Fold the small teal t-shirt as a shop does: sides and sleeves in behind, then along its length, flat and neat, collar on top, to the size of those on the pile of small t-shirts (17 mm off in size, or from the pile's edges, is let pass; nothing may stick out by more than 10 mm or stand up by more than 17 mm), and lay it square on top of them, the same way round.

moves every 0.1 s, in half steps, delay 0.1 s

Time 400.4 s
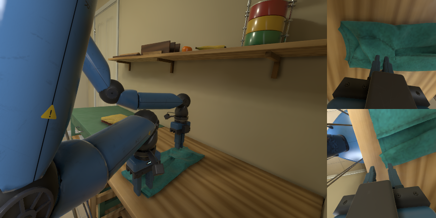C512 R488593360502599511574491567035e466528277 L522587431502600498423500436012e446521405

L495500496500500500503
L473494481
L447486464501498498505
L437486456
L437488456501498498503
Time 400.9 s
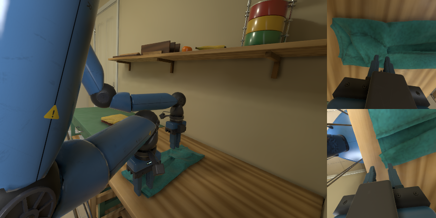C512 R488593360502599511574491567035e466528277 L513585424503600498424501435017e435527400

L438492457501496498500
L442494458499496497503
L446496459
L446496459500498500503
L447498462500496500500
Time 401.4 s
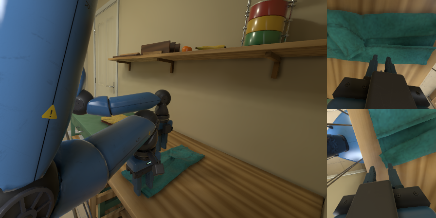C512 R488593360502599511574491567035e466528277 L497583413505600499426503433026e417532393

L449500462501496498500
R501498504500498500500 L452502461501496498500
R504500508499494502500 L452504459501496498503
R506500508499492502500 L450508459501496498500
R506500508500492500500 L450510459500496500500
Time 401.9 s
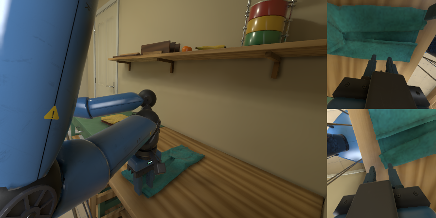C512 R489593362501599511571492570035e465528279 L483584401508600500429505430029e400534388

R504500508500494500500 L451514457500496500500
R503502505497494501500 L451516457499494497504
R503502505497494501500 L454518460499494497500
R503500505500496500500 L457520463501496498500
R503500505500496500500 L464520469501496498500
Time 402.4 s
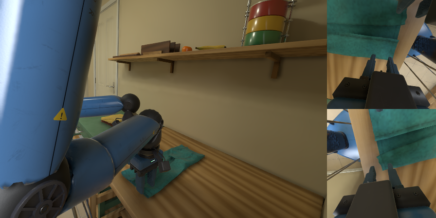C512 R490593363500600510567493574035e466529282 L470589390509600501432507427033e385532388

R501502503500496500500 L470522475500496500503
R502502501 L481520481
R502504501 L489520488500498500500
R500506500 L494520494
R500510500 L496520499
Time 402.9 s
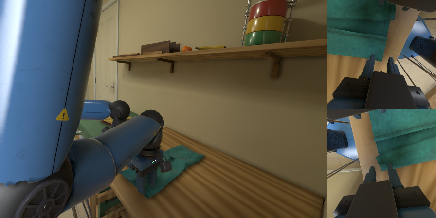C512 R490594364499600510566493575035e466529282 L465594386509600501434507425036e380531390

R500516500 L500520500
R499522502 L500520500
R500526500 L500520500
R500524500 L500520500
R500514500
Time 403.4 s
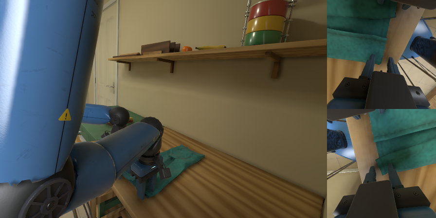C512 R490600364499600510566493575035e466530283 L465600386509600501434507425036e381531390

L500502500
hold
R500500500500500500495 L500502500498500499494
hold
L500500500500500500500
hold
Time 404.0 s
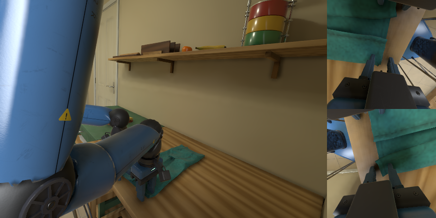C512 R490600364500600510566493575033e466530283 L465601385510600500434507425036e381531390

hold
hold
R500502500500500500494 L500500500500500500494
R501502503 L501500503
R503500503500500500493 L503502505500500500494
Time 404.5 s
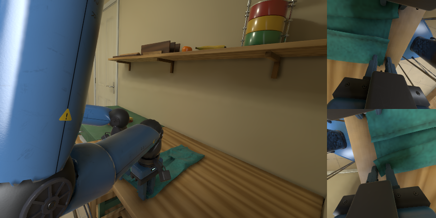C512 R490601364500599510566493575024e466530283 L465600386510600501434507425024e381531390

R505500504 L504502506
R504502506499500502494 L504500506500500500493
R504502506 L506502506
R504502506498500499496 L506502506500500500496
R506502506 L504502506
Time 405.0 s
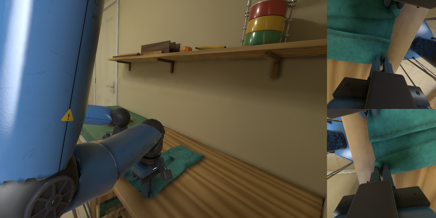C512 R491600365499600510566493575007e466530285 L467600387510599501434507425007e382531389

R507502504500500500495 L505502504500500500495
R507502504 L506502506
R504504506 L504504506
R504504506 L503504503
L503502503
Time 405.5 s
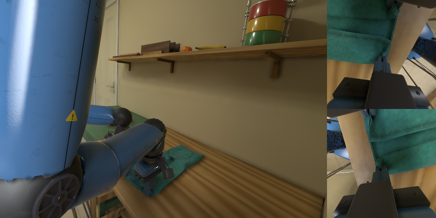C512 R492600367499600510566493575004e466531287 L468600388510599501434507425003e383531389

hold
hold
hold
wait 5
R499496497503500499500 L497496497503500499500
R496488494503500497500 L494488494503500497500
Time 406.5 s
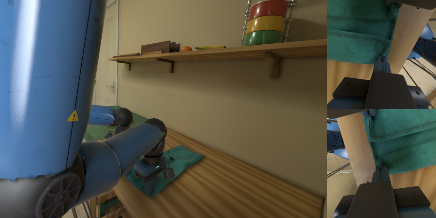C512 R493600367499600510566493575004e466530286 L468600388510599501434508425003e382531389

R494482494504500495500 L494482492503500497500
R494480494506500496500 L496480492506500496500
R496478494506500496500 L496478494506500496500
R497476497504500495500 L497476497504500495500
R499474497504500495500 L498474499504500495500
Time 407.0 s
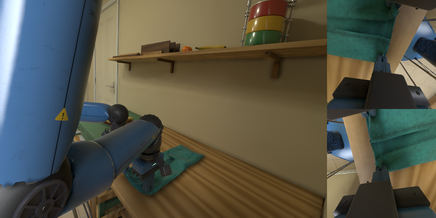C512 R491595365503599514566487574004e466529280 L466595387514599505435513426003e379530391

R502472501506500496500 L499474502505500497500
R501472503506500496500 L501472503505500497500
R501470503506500496500 L504468501506500496500
R501468503506498496500 L504468501506500496500
R503466503506500496500 L501466503506500496500
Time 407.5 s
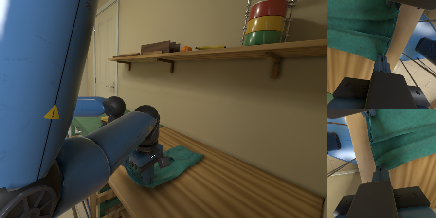C512 R491587365507598519565481574004e466528277 L467587387518598510435519426003e377530392

R503466503506500496500 L503466503506500496500
R503466503504500495500 L504466506506500496500
R504466506504500495500 L504466506506500496500
R508466509506500496500 L506466506506500494500
R510464509506500496500 L510464509506500494500
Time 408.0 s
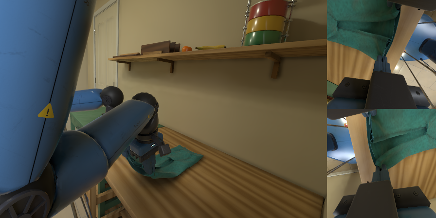C512 R492578367512597523564475573004e466527276 L468577388522596515436526427003e377530393

R510464509506500494500 L509464511506500496500
R511464512506500494500 L511466512506500496500
R512466514506500496500 L513466513506500496500
R512468514506500496500 L512468514506500496500
R512470514 L512470514
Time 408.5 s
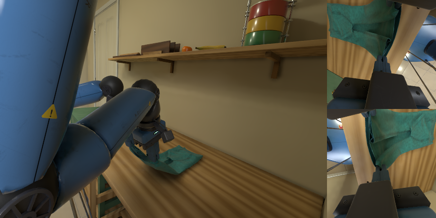C512 R495568370516594529563468571004e466528277 L471568392526594520438533429003e379530393

R512474514503500497500 L512472514503500497500
R512474514503500497500 L513474513503500497500
R511476512503500497500 L513476513503500497500
R513478513 L510478514
R513478513503500499500 L510478514503500499500
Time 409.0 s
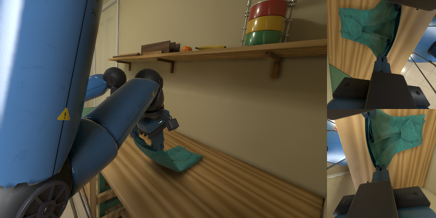C512 R499561374518593531562464570004e467530282 L474561395529593522438536430003e382531391

R512480514 L513480513503500499500
R512482514501500498500 L512482514503500499500
R511484512501500498500 L512484514
R508490509 L508490509
hold
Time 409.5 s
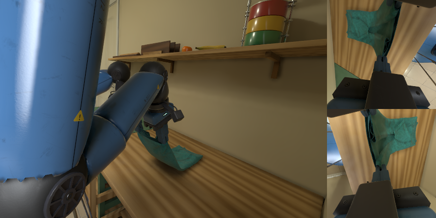C512 R502556377519593532561463570004e468531288 L477556399530593524439537431003e386532390

hold
hold
hold
hold
R488500486 L488500486
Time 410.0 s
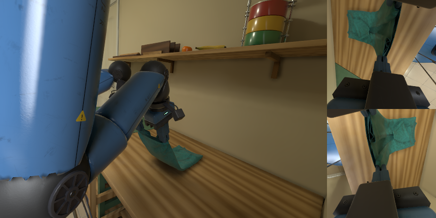C512 R502556377519593532561463570004e468531288 L477556399530592524439538431003e386532390

R477500474 L477500474
R472500470499500502500 L473500468
R472500470 L474502470497500501500
R477500474 L477502474
R480502477497500501500 L478500476497500501500
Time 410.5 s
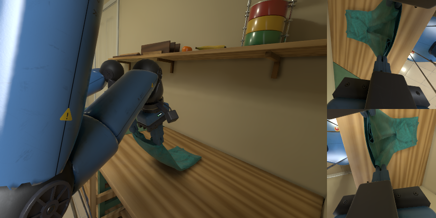C512 R496556370519593532562464570004e467528278 L471556392529593523439537430003e381531393

R480502479 L480502479
R480500479 L482502479499500502500
R480502477 L480502477499500502500
R482502479499500502500 L482500479497500501500
R486500485 L486500485
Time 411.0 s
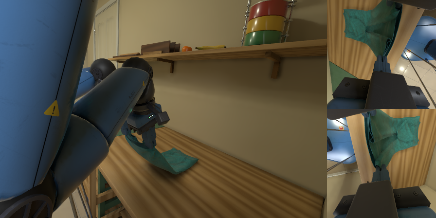C512 R491557364518593531562465570004e469525270 L466556386528593522438535430003e378530397

R492500491 L491500489
R500500500 L501500498
R508498509 L508498509
R514496515 L513498517
R518496521 L518496521
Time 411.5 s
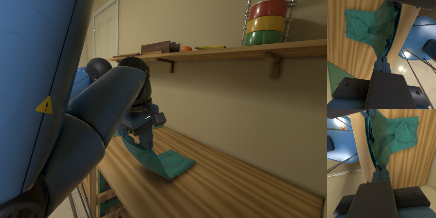C512 R490556364517594530562466570004e468526271 L465556386528594521438534430003e378530396

R521496526 L524496525
R525496527 L525496527
R527498528498500499500 L526498530
R526500530 L526498530500500500500
R529500533 L529498533
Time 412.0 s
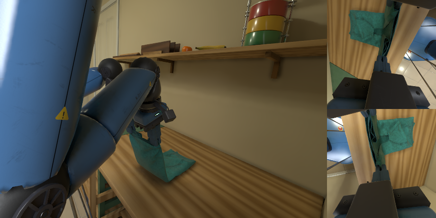C512 R497556371517594530562466571004e467530283 L472556393528594521438534429003e383531391

R531498535500500500500 L531500535499500502500
R532498536499500502500 L532500536
R532500536497500501500 L532498538499500502500
R531500535497500501500 L531498535497500501500
R529500533497500501500 L529500533497500501500
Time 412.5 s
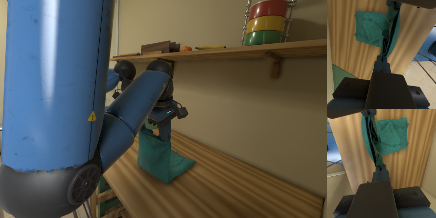C512 R505556381516595528563468571004e470533298 L480555403526595520437532429003e393533388

R526502530497500501500 L525502527497500501500
R523504526497500501500 L523506526497500501500
R522510524497500503500 L522510524497500503500
R520516523497500503500 L522514524497500503500
R520520523497500503500 L520520523497500503500
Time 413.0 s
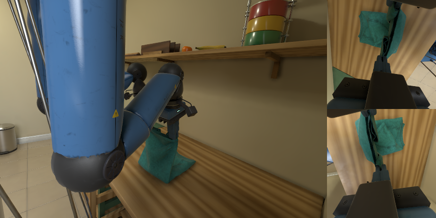C512 R512558389513596525563472572004e474534308 L487557410524596516436528428003e402534389

R520522521496500505500 L520524521496500505500
R520526521496500505500 L520526521496500505500
R520528521495500503500 L518526521495500503500
R518528521495500503500 L517528520495500503500
R517528520496500505500 L518528521496500505500
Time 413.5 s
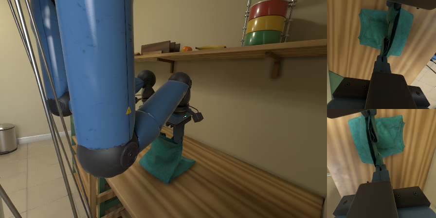C512 R518565395510597521564478573004e478533316 L493565417520597512435522427003e408533390

R517526520496500505500 L518526521496500505500
R517526518494500504500 L517526520494500504500
R517524518495500503500 L517526518494500504500
R517522520497500503500 L517524518497500503500
R515524520496500505500 L515522518497500503500
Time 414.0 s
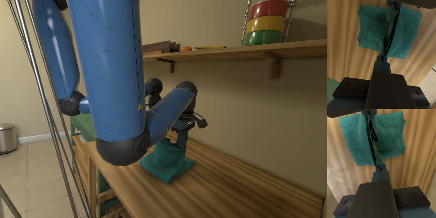C512 R522572400506598516565484574004e482532323 L498572422516598508434516426003e415533393

R515524518494500504500 L515522518494500504500
R515524518495500503500 L515524520494498504500
R515524518497500503500 L515524520495500503500
R515524518496500505500 L513524517497500503500
R516524516494500504500 L513524517496500505500
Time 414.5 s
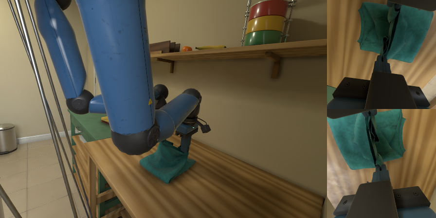C512 R527579406501599512566490575004e487530330 L502579427512599503434510426003e422531397

R514524515494500504500 L514524515494500504500
R512522514497500503500 L514522515495500503500
R508512509497500501500 L508514509
R501502503
hold
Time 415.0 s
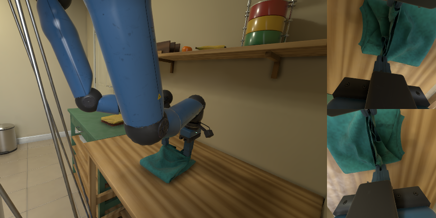C512 R530585409498600508566495575004e490528335 L505585431509600500434506425003e426530399

hold
L498500499499500502500
L500500500
R502502501
hold
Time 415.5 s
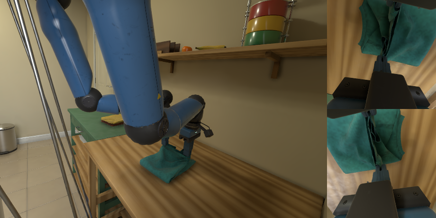C512 R530585409499600508566495575004e490528335 L505585431509600499434505425003e427530399

R500500500
hold
hold
R495484496 L496484494501500498500
R492468491503500499500 L492468491503500497500
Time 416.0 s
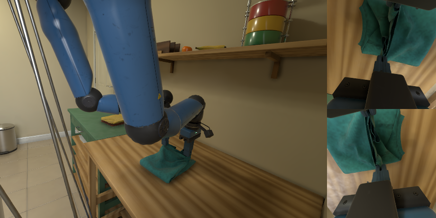C512 R530584409499600508566495575004e490528335 L505584431509600500434505425003e426530399

R491462489503500497500 L490462491
R489460488503500497500 L489462488503500499500
R489462488503500497500 L489462488503500497500
R490464491503500497500 L490464491503500497500
R490462491503500499500 L490462491503500497500
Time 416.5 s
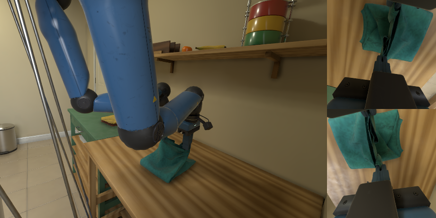C512 R527574406502599512566490575004e487530331 L502574428512599503434510425003e422531397

R491460489503500497500 L491460489505500497500
R491460489503500497500 L489460488505500497500
R489460488503500497500 L489460488503500497500
R490468491503500497500 L492468491
R496480494503500499500 L496480494503500499500
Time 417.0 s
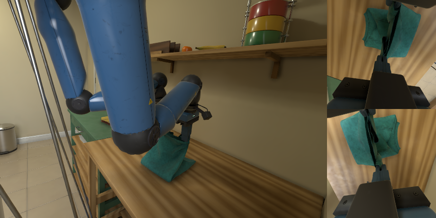C512 R524563403505599515565485574004e485531328 L499563425515599507435515426003e420532395

R501494503 L502494501500500500500
R506506508499500502500 L506506506
R512514514497500503500 L512514514497500503500
R517520518497500503500 L517518518497500503500
R517522518497500503500 L517522520497500503500
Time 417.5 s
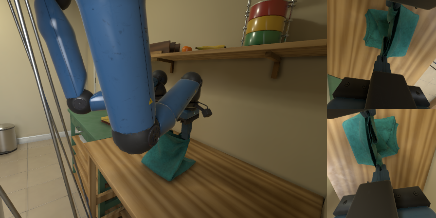C512 R526564405503599514565487574004e487530331 L501564426514599506434513426003e423531397

R517524518495500503500 L517524520497500503500
R517526518495500503500 L517526518495500503500
R517528518496500505500 L515530518495500503500
R515532518496500505500 L515532518497500503500
R515534518495500503500 L515534518496500505500
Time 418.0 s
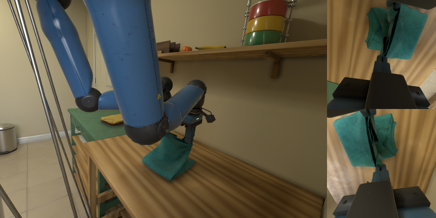C512 R531571410500599510566493575004e491527337 L506571432511599501434508425003e428529400

R515534518495500503500 L515534518494500504500
R514534515496500505500 L514534515495500503500
R511530512497500503500 L513530513497500503500
R509528511497500503500 L511528512497500503500
R509528511497500503500 L509526511497500503500
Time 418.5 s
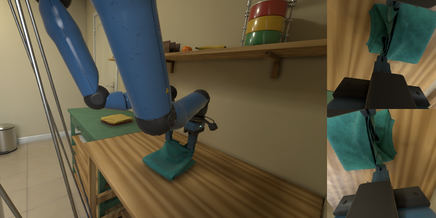C512 R534581414496600506566498575004e495524343 L510581436507600497434502425003e434527404

R510526509497500503500 L507526511497500503500
R510526509497500503500 L510526509497500503500
R510524509497500503500 L508526507497500503500
R506524506 L506524506497500503500
R504522506497500501500 L504520506
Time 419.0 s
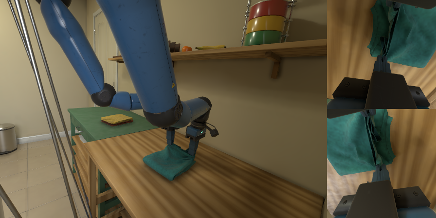C512 R537588417493600503566502575004e499520348 L512588439503600494434498425003e439524407

R501512503 L503512503498500499500
hold
hold
L498498499
R500500500
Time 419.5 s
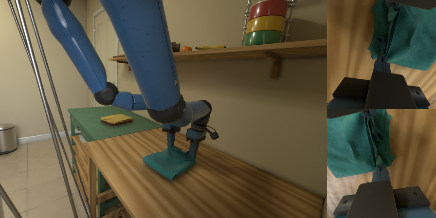C512 R537591418493600502566503575004e500520350 L513591439503600493434497425003e440523408

hold
R500498500 L500498500
Re500506500 Le502506501
Re501518498 Le500516500
Re499528497 Le500526500
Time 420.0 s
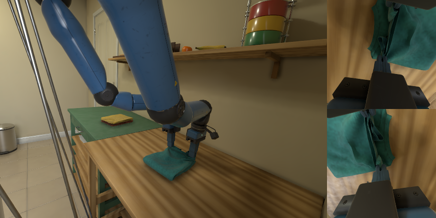C512 R537591418493600502566503575004e500521349 L512590439503600493434497425003e439525407

Re501530498 L500500500e500528500
R500500500e500524500 L500500500499500502500e502522501
Re502514501 Le502512501
hold
hold
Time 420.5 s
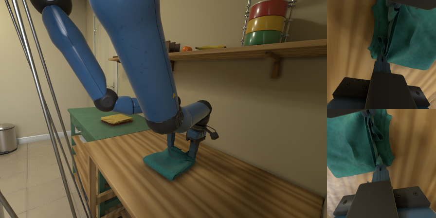C512 R537591418493600502566504575004e499527349 L513590439503600493434496425003e440530407

hold
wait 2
R503512503 L501512503501500498500
R504524506503500499500 L504524506503500497500
R505524504503500497500 L504526506503500497500
R503522503503500497500 L503522503503500497500
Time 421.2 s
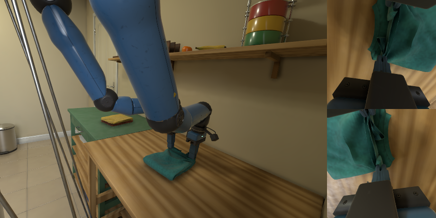C512 R538594419493600503566502575004e500526349 L513594440504600494434498425003e440530407

R501518503505500497500 L501518503503500497500
R499514502506500496500 L502514501505500497500
R500514500504500495500 L502512501506500496500
R500514500504500495500 L500512500506500496500
R500512500505500497500 L499510502503500497500
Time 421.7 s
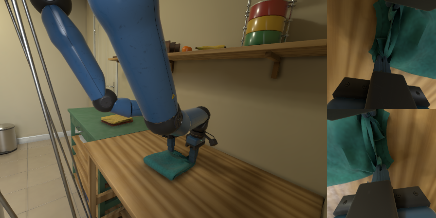C512 R539598419497600507566497575004e499527348 L514598441508600498434504425003e438531406

R500512500505500497510 L499510502503500497511
R500510500503500497500 L502510501503500497500
R500510500503500497524 L502508501503500497525
R503510503503500497500 L505504504503500497500
R505508504503500499521 L506502506503500497527
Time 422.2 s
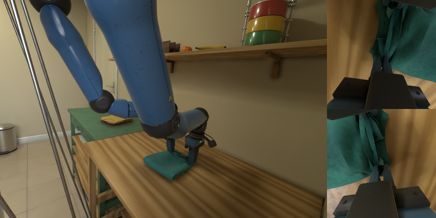C512 R539599420501599512566491575027e497529346 L514599441511599502434509425022e436532405

R507508504 L506504508
R507510504500500500509 L508504509500500500509
R510510509497500501500 L511504512499500502500
R511510510495500503500 L511506512497500503500
R511512510494500506500 L511508512493500508500
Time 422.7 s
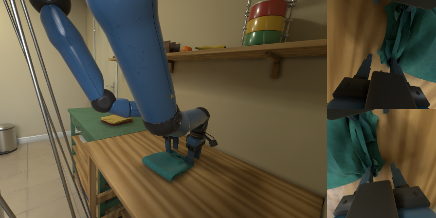C512 R541598422500599511566492575050e500526350 L516599444512599502434509425050e439530407

R510512509491500510500 L509508511490500511500
R506512506488500511500 L506510508487500513500
R505512504488500511500 L503508505486500512500
R504512501489500509500 L501508503488500511500
R502510501491500508500 L499506502491500508500
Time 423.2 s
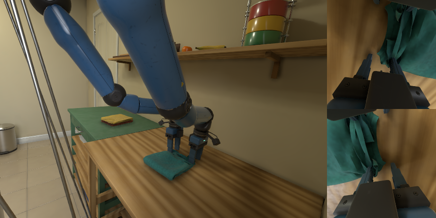C512 R542600424490600500566506575050e508515361 L518600445501600491434494425050e449523414

R500508500494500504500 L500504500494500504500
hold
hold
hold
hold
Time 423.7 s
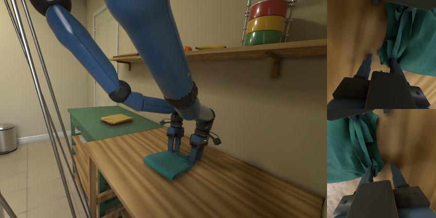C512 R542600424487599496566512575050e510512364 L518600445498599487434489425050e451521415

hold
R502508501500500500500 L499504502499500502500
R502508501497500503494 L499504502497500503494
L501504503497500503500
R500508500499500502488 L499506502497500503488
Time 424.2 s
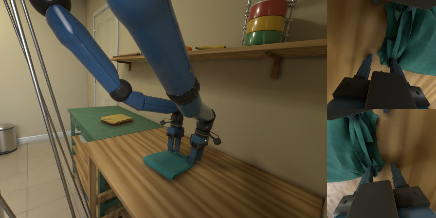C512 R542600424486599494565514574045e512508367 L517600445497599486434487426050e453520417

R499506497497500501500 L498506499
R497506495497500501493 L497504497497500503491
R496508494497500503500 L496504494497500503500
R496508494497500503494 L496504494497500503493
R496506494497500503500 L496504494497500503500
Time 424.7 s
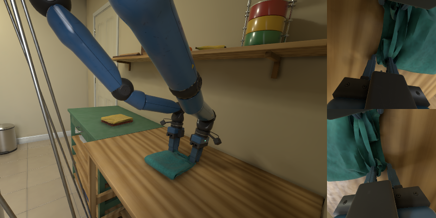C512 R541600423483598491565518574026e514504369 L517600444494598483435483426025e454519417

R496506494497500501493 L495504496497500503494
R494506492497500503500 L496504494497500503500
R496506494497500503494 L496504494497500503493
R496508494e496510492 L494504494
R496506494500500500495e483540475 L496504494499500502495
